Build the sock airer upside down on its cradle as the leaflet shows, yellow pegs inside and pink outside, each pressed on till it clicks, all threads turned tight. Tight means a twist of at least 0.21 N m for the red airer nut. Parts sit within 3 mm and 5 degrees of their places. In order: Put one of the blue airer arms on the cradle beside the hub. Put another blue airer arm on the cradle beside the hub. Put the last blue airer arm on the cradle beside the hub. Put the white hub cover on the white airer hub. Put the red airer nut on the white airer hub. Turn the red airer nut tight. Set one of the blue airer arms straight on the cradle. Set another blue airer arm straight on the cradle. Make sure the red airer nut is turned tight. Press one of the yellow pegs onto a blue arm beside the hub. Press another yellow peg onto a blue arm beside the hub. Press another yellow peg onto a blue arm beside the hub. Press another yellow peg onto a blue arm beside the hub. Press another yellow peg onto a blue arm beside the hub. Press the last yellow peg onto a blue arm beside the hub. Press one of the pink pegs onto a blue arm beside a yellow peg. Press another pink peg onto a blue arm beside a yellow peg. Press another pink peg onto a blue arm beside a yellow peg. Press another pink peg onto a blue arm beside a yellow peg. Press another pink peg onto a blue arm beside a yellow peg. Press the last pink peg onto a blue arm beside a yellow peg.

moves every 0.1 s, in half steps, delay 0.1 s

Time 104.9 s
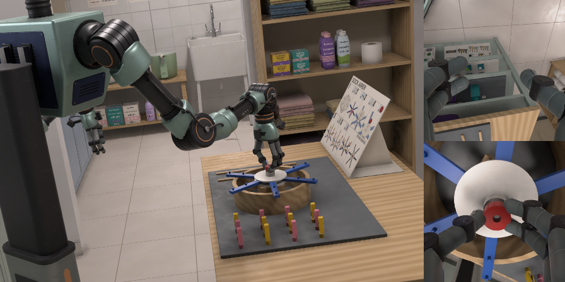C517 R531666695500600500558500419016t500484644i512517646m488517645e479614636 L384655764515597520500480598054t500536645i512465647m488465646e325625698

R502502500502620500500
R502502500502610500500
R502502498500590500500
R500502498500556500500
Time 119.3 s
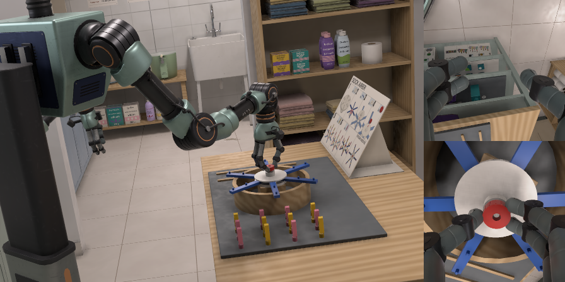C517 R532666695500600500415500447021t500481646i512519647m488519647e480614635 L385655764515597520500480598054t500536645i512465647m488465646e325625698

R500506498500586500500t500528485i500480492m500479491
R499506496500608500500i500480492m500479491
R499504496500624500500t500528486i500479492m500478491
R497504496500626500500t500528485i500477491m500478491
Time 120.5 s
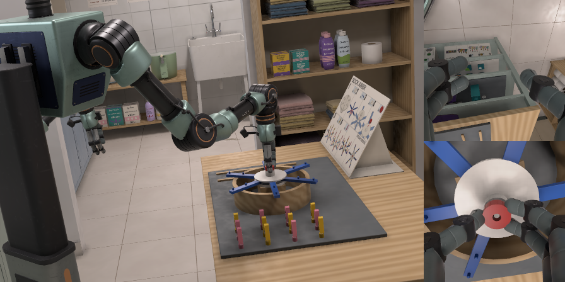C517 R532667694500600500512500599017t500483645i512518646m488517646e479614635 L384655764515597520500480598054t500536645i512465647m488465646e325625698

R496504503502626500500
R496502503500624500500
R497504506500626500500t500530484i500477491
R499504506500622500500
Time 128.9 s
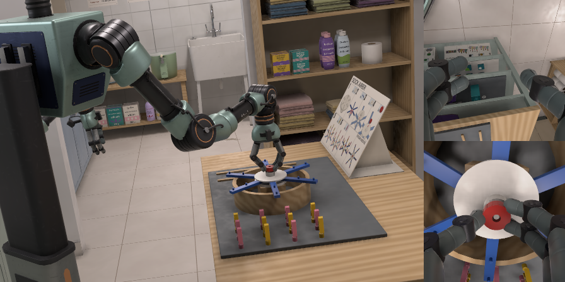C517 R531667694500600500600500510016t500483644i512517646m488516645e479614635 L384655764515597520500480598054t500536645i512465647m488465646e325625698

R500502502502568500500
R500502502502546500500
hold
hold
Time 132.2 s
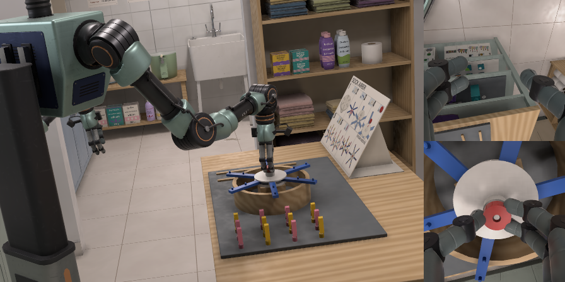C517 R532667695500600500473499404016t500484644i512517646m488516645e479614636 L384655764515597520500480598054t500536645i512465647m488465646e325625698

hold
R500502500502484498500
R500502500502464498500
R500502500502444500500t500526486i500476489
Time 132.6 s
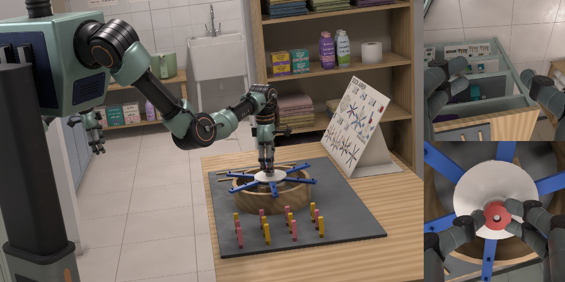C517 R532667695500600500472500404016t500484644i512517646m488517645e479614636 L384655764515597520500480598054t500536645i512465647m488465646e325625698

R500502500500432500500
R500502498500430500500
R500502498500442500500
R502502500502464500500
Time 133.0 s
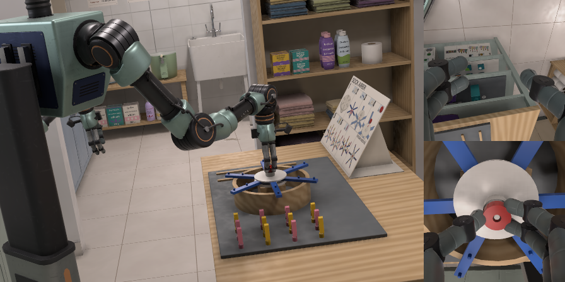C517 R531667695500600500513500401016t500484644i512517646m488516645e479614636 L384655764515597520500480598054t500536645i512465647m488465646e325625698

R502502500
R502502500502494500500
hold
hold
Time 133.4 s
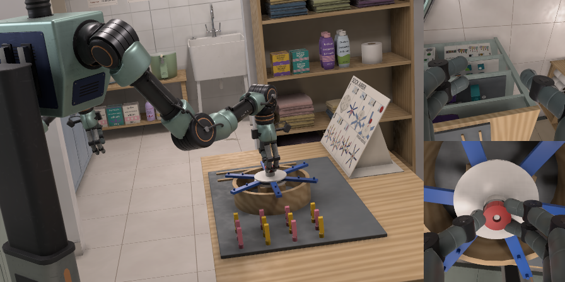C517 R531667695500600500528500404016t500483644i512517645m488516645e479614636 L384655764515597520500480598054t500536645i512465647m488465646e325625698

R500500498500500500500t500520491i500482493m500484494
R498498498t500507497i500493498m500494498
R498498498500502500500t500499500i500501500m500501500
Rt500498500i500502500m500502500
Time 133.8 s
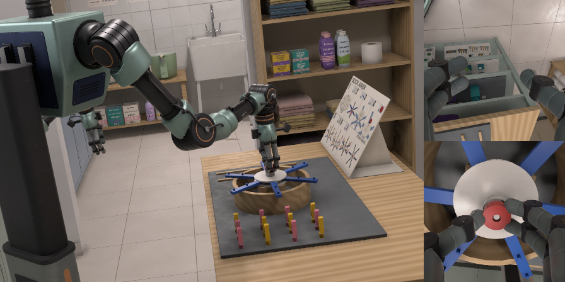C517 R531667695500600500528500404018t500482644i512518646m488517645e479614636 L385655764515597520500480598054t500536645i512465647m488465646e325625698

R498496498t500497500i500503500m500503500
R498492498t500497500i500504500m500504500
R498470500502496498500t500489501i500510501m500511501
R499450508502488498500m500511501
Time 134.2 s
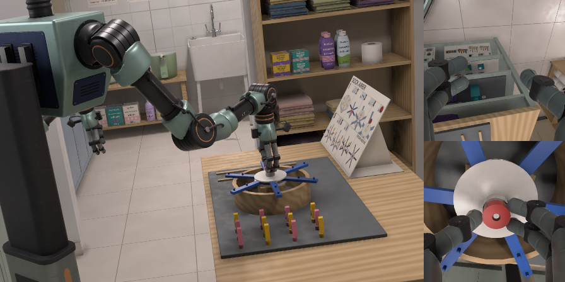C517 R531666695500600500527500404025t500479644i512522646m488521646e479614635 L385655764515597520500480598054t500536645i512465647m488465646e325625698

R496446530502460498500m500508501
R493456554504432497500
R492478576505412493500
R492502588505404491500
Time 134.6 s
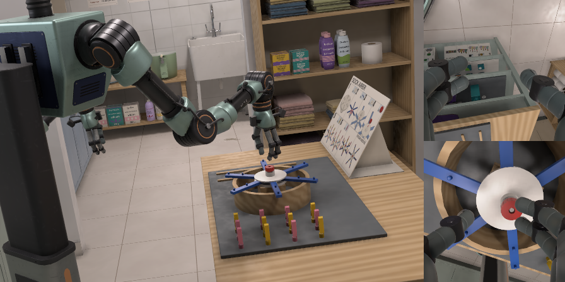C517 R531657703502600503557501418042t500470645i512529647m488530647e480613640 L385655764515597520500480598054t500536645i512465647m488465646e325625698

R490518593505398491500
R490524587506400489500
R492530578504408488500
R493536570504418488500
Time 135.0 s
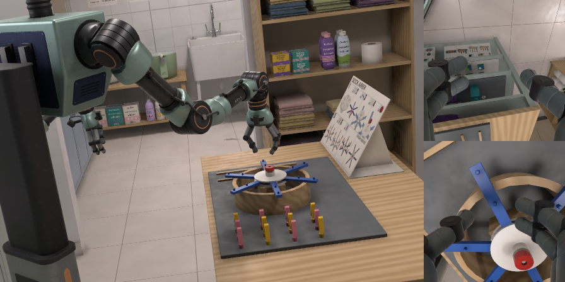C517 R530661722505600508596498474043t500470645i512530647m488530647e477608653 L385655765515597520500480598054t500536645i512465647m488465646e325625698

R496536546503448492500
R497532524503476496500
R499522508
hold
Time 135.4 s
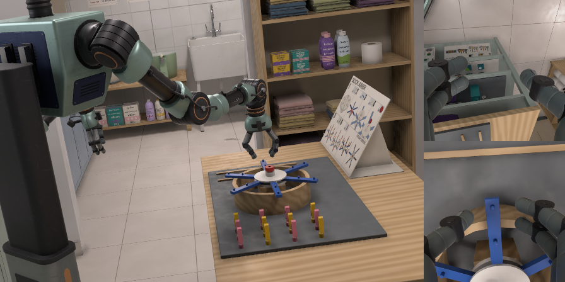C517 R529668731506599511600494506043t500470645i512530647m488530647e476604661 L384655765515597520500480598054t500536645i512465647m488465646e325625698

hold
hold
R497508496t500508500i500491500m500492500
R497520496t500511500i500488500m500488500
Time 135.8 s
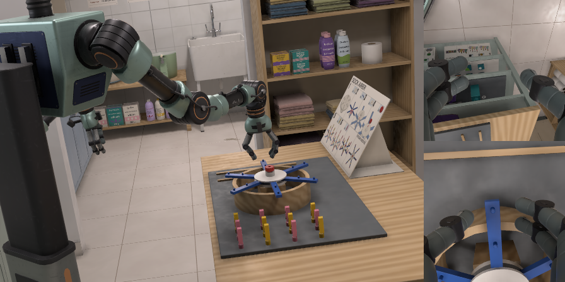C517 R529669731506599511600493506043t500470645i512530647m488530647e476603662 L384655764515597520500480598054t500536645i512465647m488465646e325625698

R496526497t500511500i500488500m500488500
R498522498t500511500i500488500m500488500
R498514498t500504499i500496499m500497499
R500506498t500514495i500488496m500489496
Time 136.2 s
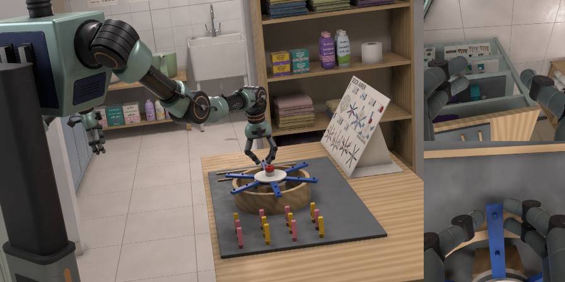C517 R529674730506599511600494506016t500483645i512516647m488516647e476603662 L385655764515597520500480598054t500536645i512465647m488465646e325625698

R498502498t500522489i500482492m500482492
Rt500527485i500478490m500478490
Rt500528484i500477489m500478490
Rt500528484i500476489m500477490
Rm500477489
R496498497500498500500
R494498497500496500500
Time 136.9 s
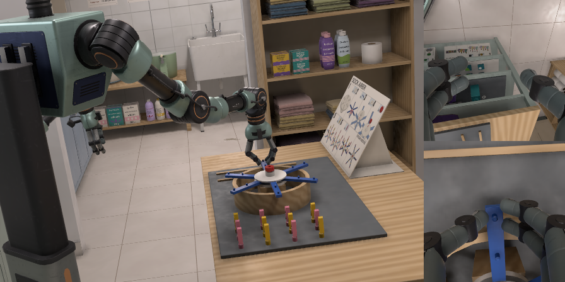C517 R529674730506599511600493506011t500486644i512514646m488514646e476603662 L384655764515597520500480598054t500536645i512465647m488465646e325625698

R494498497500496500500
R494500497500496500500
hold
hold
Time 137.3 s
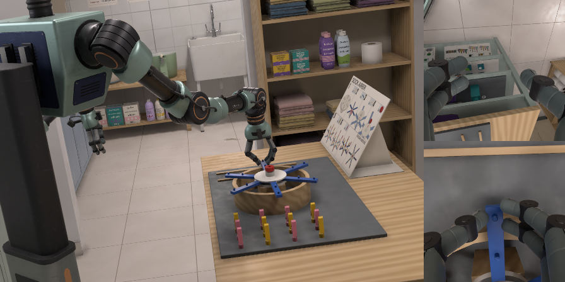C517 R528674730506599511599493508011t500486644i512514646m488514645e476603662 L385655764515597520500480598054t500536645i512465647m488465646e325625698

R499498496t500522489i500481492m500482493
R500498498t500508497i500493498m500494498
Rt500499500i500501500m500501500
Rt500498500i500502500m500502500
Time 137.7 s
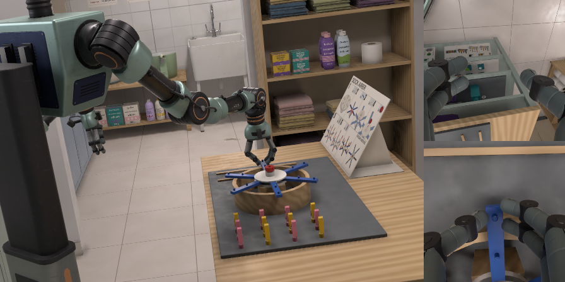C517 R528674730506599511599493509012t500485644i512515646m488515646e476603662 L384655764515597520500480598054t500536645i512465647m488465646e325625698

R500496498t500497500i500503500m500503500
R498492498t500496500i500504500m500504500
R497472496500498500500t500486501i500514500m500513500
R489450490498490498500t500488501i500512500
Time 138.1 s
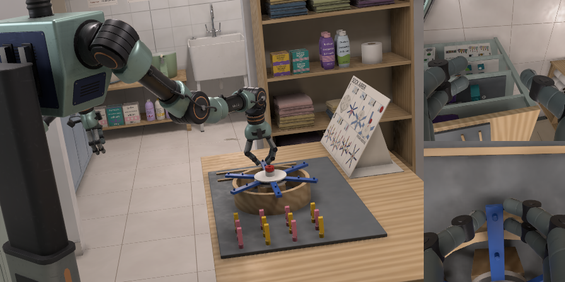C517 R528674730506599511599493509019t500482644i512518646m488518646e476603662 L384655764515597520500480598054t500536645i512465647m488465646e325625698

R467446473497462496500
R439456456495434495500
R417478440491412495500t500498500
R408492433491400495500
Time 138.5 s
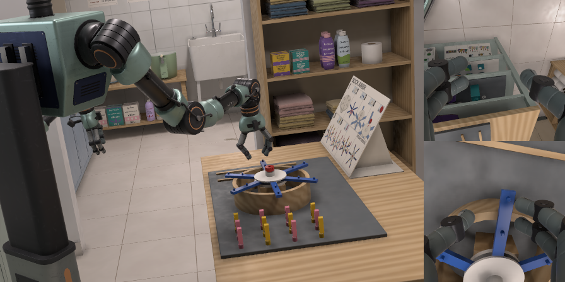C517 R522665726506599510594491533042t500470645i512529646m488529646e470611656 L385655765515597520500480598054t500536645i512465647m488465646e325625698

R408506431491400495500
R415512438490408497500
R437518455492438497500
R460524470496468499500
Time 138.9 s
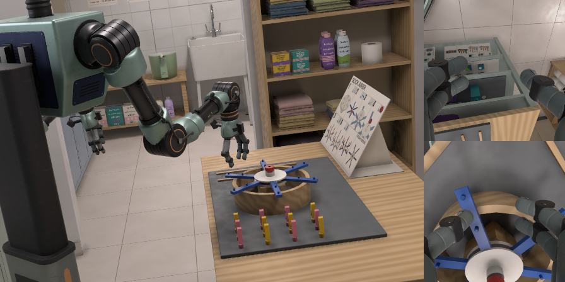C517 R504665713504600508553492584043t500469645i512530646m488530646e456621645 L384655764515597520500480598054t500536645i512465647m488465646e325625698

R482518485
hold
R500500498500500500500
hold
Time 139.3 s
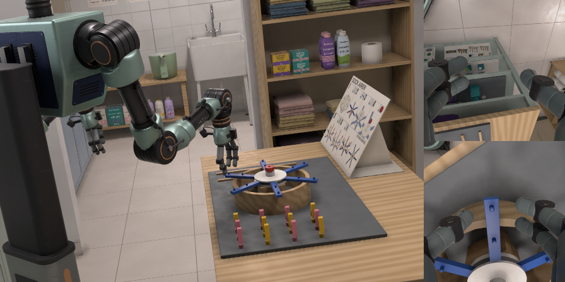C517 R499669709503600506540493591043t500469645i512530646m488530646e451623642 L384655764515597520500480598054t500536645i512465647m488465646e325625698

Rt500503500i500497500m500498500
R499508496t500511500i500489500m500489500
R501520496i500488500
R501528496t500511500i500488500m500489500
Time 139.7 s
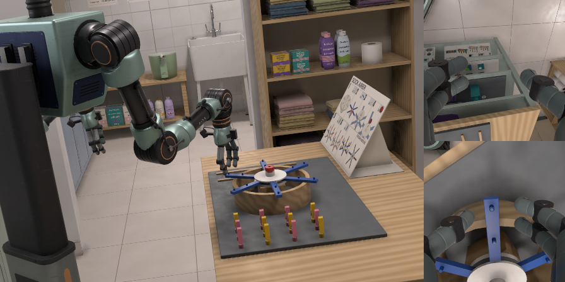C517 R499669709503600506540493591038t500472645i512527647m488527646e451623641 L384655764515597520500480598054t500536645i512465647m488465646e325625698

R500524498t500510500i500490500m500489500
R498516498t500507498i500495498m500496499
R498508498t500517493i500487495m500488496
Rt500526486i500479490m500481491
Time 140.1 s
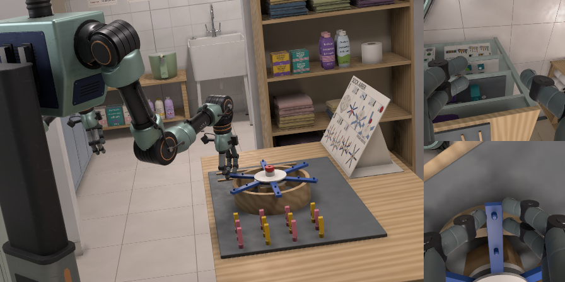C517 R499674709503600506540493591015t500483645i512516647m488516646e451623641 L384655764515597520500480598054t500536645i512465647m488465646e325625698

Rt500528484i500477489m500479490
Ri500476489m500478490
Rt500528484i500475488m500477489
Rm500477490
R502500502500504500500
R503500504500508500500
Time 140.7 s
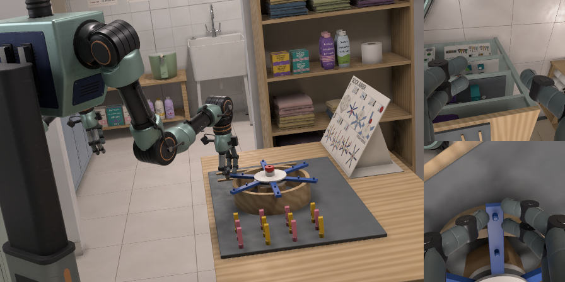C517 R499674709503600506541493591011t500486644i512515646m488515645e451623641 L384655764515597520500480598054t500536645i512465647m488465646e325625698

R505500509500510500500
R505500509500510500500
R505500509500508500500
R501500504500506500500
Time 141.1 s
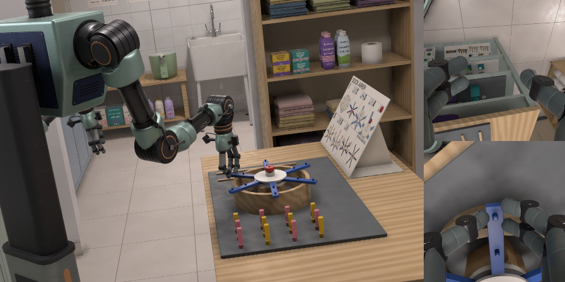C517 R500674711504600506547493588011t500486644i512515646m488515645e452623642 L384655764515597520500480598054t500536645i512465647m488465646e325625698

hold
R500500500
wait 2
R500500498t500516493i500486495m500487495
Rt500502500i500498500m500499500
R501500496t500499500i500501500m500501500
Rt500498500i500503500m500503500
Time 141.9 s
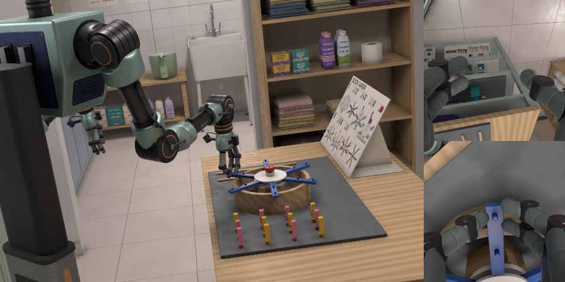C517 R500674711504600506548493587012t500485644i512515646m488515646e452622643 L384655764515597520500480598054t500536645i512465647m488465646e325625698

R501500496t500497500i500503500m500503500
R501494496t500493500i500508500m500507500
R501478494t500486500i500512500m500512500
R506460485500492500500t500488501m500511501
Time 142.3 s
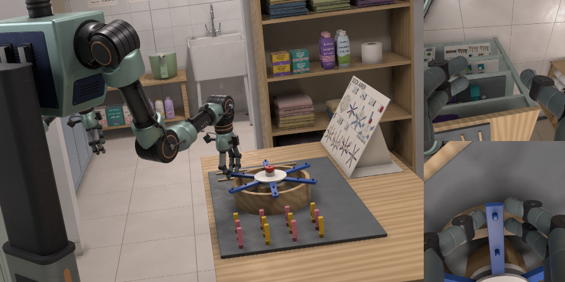C517 R500674711504600506548493587020t500481644i512519646m488519646e452622643 L384655765515597520500480598054t500536645i512465647m488465646e325625698

R521460460498466500500
R539472435496438501500
R549484418496414501500
R551488418496402501500
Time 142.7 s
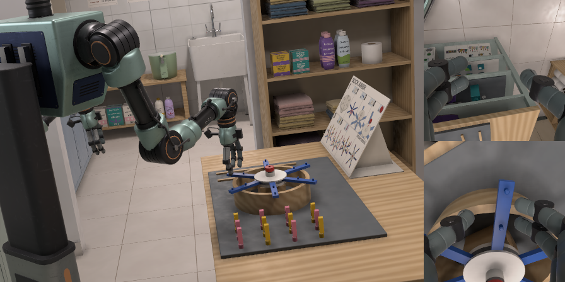C517 R504668704503600505528494596042t500470645i512529646m488529647e457623637 L384655765515597520500480598054t500536645i512465647m488465646e325625698

R549492418498396502500
R549494420498396502500
R547496418498396502500
R547496420500394502500
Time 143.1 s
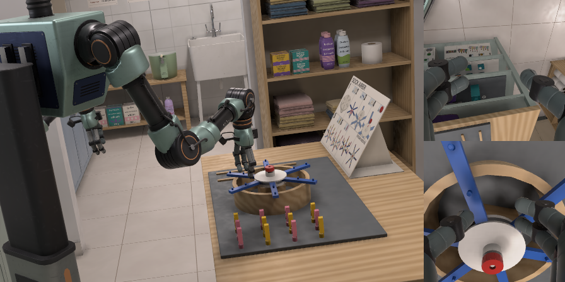C517 R514666687498600504459496591043t500470645i512529646m488530647e469621622 L385655764515597520500480598054t500536645i512465647m488465646e325625698

R547498420500394502500
R547498420502396502500
R547502422501408504500
R545504423501420504500
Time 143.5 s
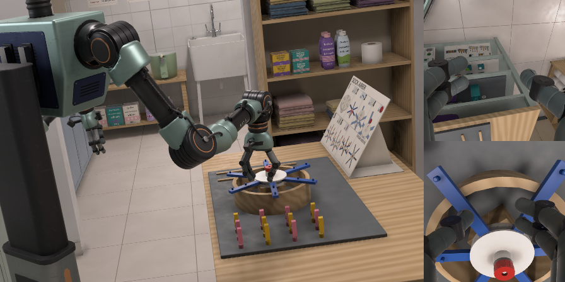C517 R524666671495600501408495540043t500470645i512529646m488530647e480615606 L385655764515597520500480598054t500536645i512465647m488465646e325625698

R534512442502448502500
R519516464502476500500
R506512485
hold
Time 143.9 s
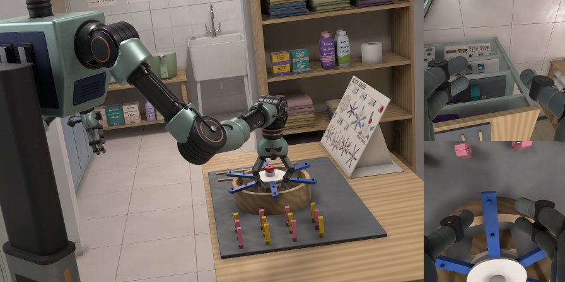C517 R532668659493600500400493501043t500470645i512529646m488530647e486608597 L385655764515597520500480598054t500536645i512465647m488465646e325625698

hold
hold
R498498498
hold
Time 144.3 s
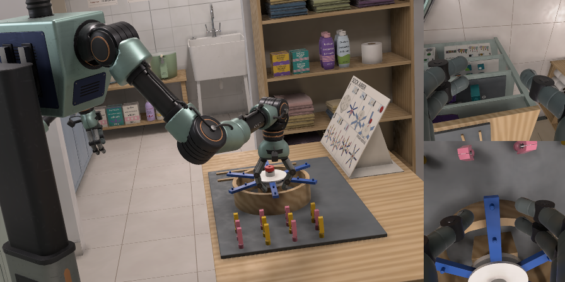C517 R532669659493600500400493501043t500470645i512529646m488530647e486608596 L385655764515597520500480598054t500536645i512465647m488465646e325625698

R500504498t500508500i500492501m500491500
R500514500500498500500t500512500i500489501m500488500
R500522502t500512500i500489500m500488500
R500524500t500512500i500488500m500488500
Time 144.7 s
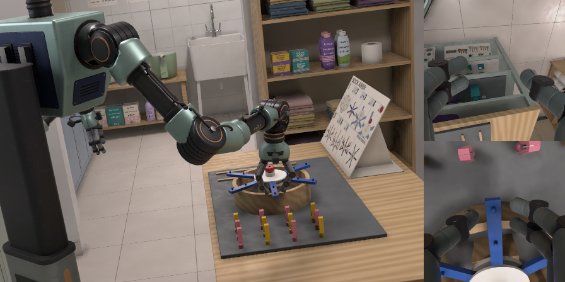C517 R532671658493600500400493500027t500478646i512522647m488522647e485609597 L385655764515597520500480598054t500536645i512465647m488465646e325625698

R500518500t500508498i500493498m500493498
R498510500t500503500i500497500m500497500
Rt500506498i500495498m500494498
Rt500515494i500488496m500487496
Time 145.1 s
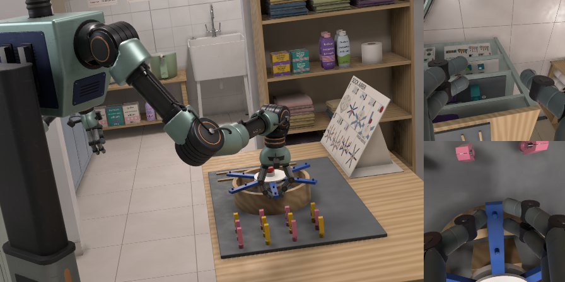C517 R532674659493600500400493500015t500484645i512516647m488516647e484610599 L385655764515597520500480598054t500536645i512465647m488465646e325625698

Rt500525487i500481492m500480491
Rt500525487i500481492m500480491
Rt500523488
R500500498500498500500t500522489i500482493m500481492
R504500499500494500500
R510500499500492500500
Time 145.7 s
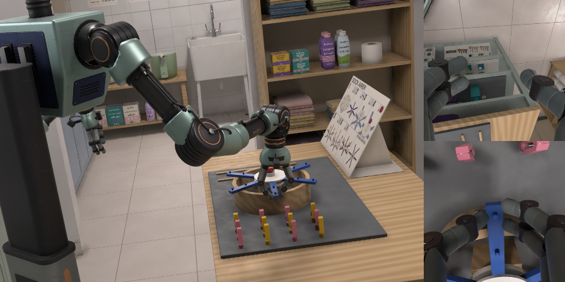C517 R532675659493600500400493499012t500486645i512515646m488515646e484610599 L385655764515597520500480598054t500536645i512465647m488465646e325625698

R512500498500490500500t500521489
R510500497500490500500
R508500497500492498500
hold
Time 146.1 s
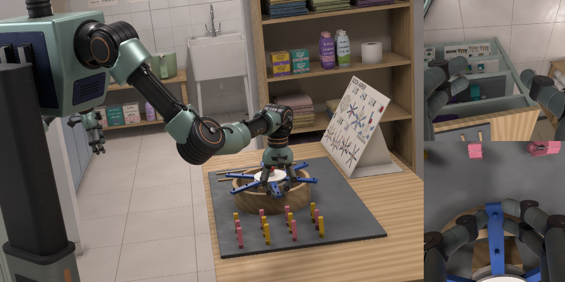C517 R534675659493600500400493494012t500486645i512515646m488515646e485610600 L384655764515597520500480598054t500536645i512465647m488465646e325625698

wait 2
Rt500516493i500486495m500486495
R498500500t500506498i500495499m500495499
Rt500499500i500501500m500501500
R500498500t500498500i500502500m500502500
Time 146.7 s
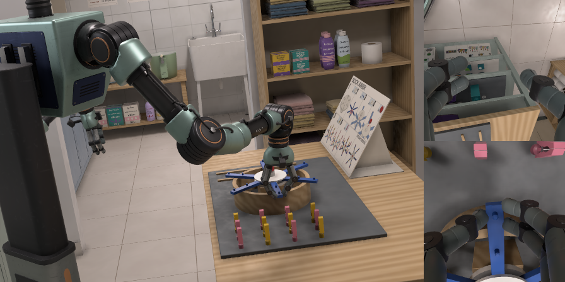C517 R535675659493600500401493491012t500485645i512515646m488515647e485610601 L384655764515597520500480598054t500536645i512465647m488465646e325625698

Rt500497500i500503500m500503500
R500494498t500496500i500504500m500504500
R498476500498506500500t500487500i500513499m500513499
R500458500498520500500i500512500
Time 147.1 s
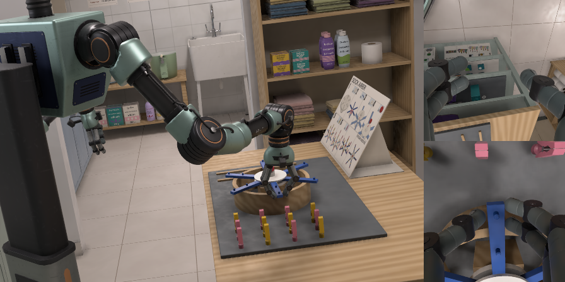C517 R535674659493600500401493491021t500481645i512519647m488519647e485610601 L385655764515597520500480598054t500536645i512465647m488465646e325625698

R505456505496550497500t500490500i500509500m500509500
R511468508492578497500
R513478512493596495500
R515484512493604495500
